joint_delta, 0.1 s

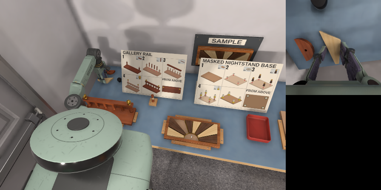R joints -61 98 85 67 84 98 96, 789 285 29, 0 0 -100, -97 22 0, 40. Torso joints 609. Base. Camera -42 -269 1047, 56 19 -81, 17 -98 -12

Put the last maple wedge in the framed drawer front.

R501505497496497505501491 B500500500
